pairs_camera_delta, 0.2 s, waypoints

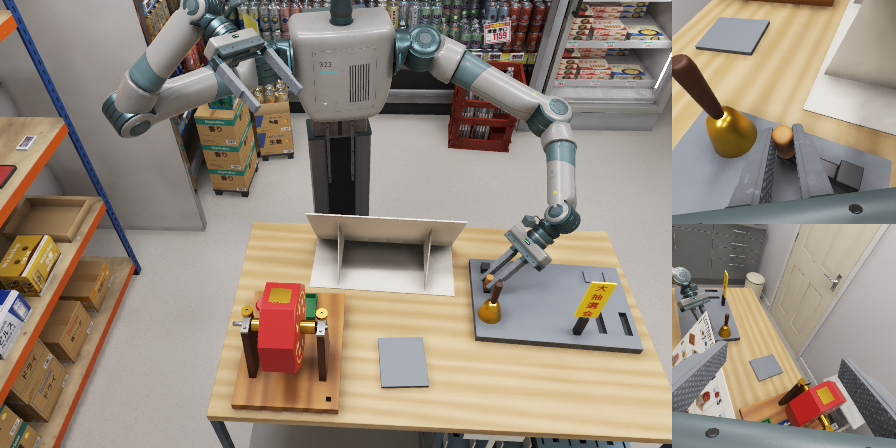R -130 -277 1113, 65 76 -5, -58 44 -69, 128. L 423 160 1427, -67 68 29, -39 -66 65, 20. Base. Camera 1216, -3 -69 -72

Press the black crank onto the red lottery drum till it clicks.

R: position x=+13 y=+9 z=+5 rotation rx=+0.7 ry=+1.5 rz=+0.9 grip=-39 | L: position x=-4 y=-10 z=-13 rotation rx=+0.0 ry=-0.2 rz=-0.2 grip=-20 | base forward=+0 left=+0 turn_left=+0.0
